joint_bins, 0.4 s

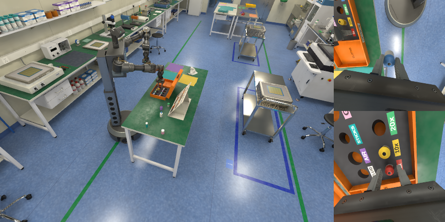R joints 76 -14 -115 48 -65 4 93, 547 30 53, 0 0 -100, -88 48 0, 40. L joints 111 26 -122 136 -61 -2 -122, 380 200 242, 0 0 -100, -70 71 0, 29. Torso joints 845. Base. Camera 287 -1807 1377, 15 71 -69, 99 -15 5

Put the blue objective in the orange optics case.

150 152 142 185 115 121 154 94 128 127 128 128 128 128 128 60 128 128 128 128
